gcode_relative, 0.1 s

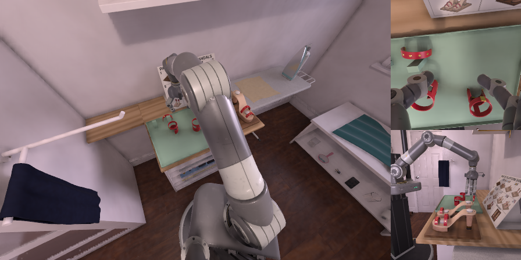R 607 352 122, 1 -3 -100, 43 -90 3, 74, tips 0 -50 176, 30 118 163, 0 48 178, -30 124 157. Camera 11 168 756, 56 9 -82, 15 -99 0

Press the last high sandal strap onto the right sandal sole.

G91 G1 X-6.1 Y25.8 Z-7.6 A0.1 B-0.1 C-0.5 S74.4
M100 (index) 0.0 1.0 -0.6
